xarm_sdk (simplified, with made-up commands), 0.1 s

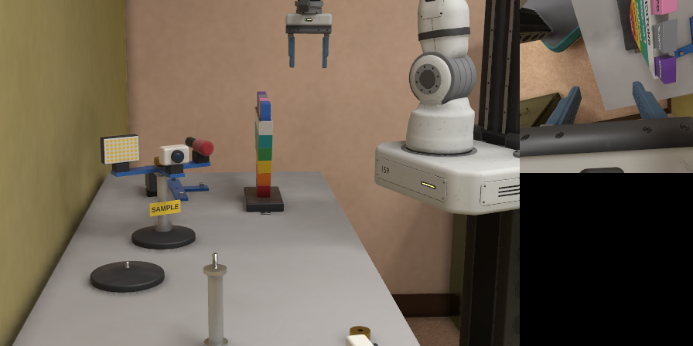R 192 -363 343, 0 0 -100, 85 -52 0, 70. Base. Camera 1187 1431 533, -42 -88 -22, -90 43 0
arm.set_servo_cartesian([191.6, -363.5, 343.1, 179.9, -0.1, 58.5])
arm.set_gripper_position(537)
base.move(0.0, 0.0, 0.0)

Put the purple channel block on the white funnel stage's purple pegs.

arm.set_servo_cartesian([180.8, -356.5, 345.4, 180.3, -0.2, 58.2])
base.move(-0.2, 0.0, 0.0)
